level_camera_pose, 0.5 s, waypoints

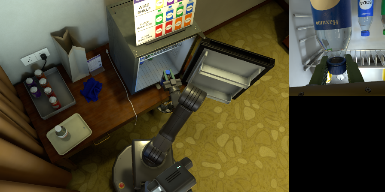R 263 1353 729, -26 6 96, -96 0 -26, 30. Base. Camera 2343, 8 92 38, 100 -9 0
R566838432474506596404500474030 B500500500

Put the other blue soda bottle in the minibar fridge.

R568838434479506598402500479023
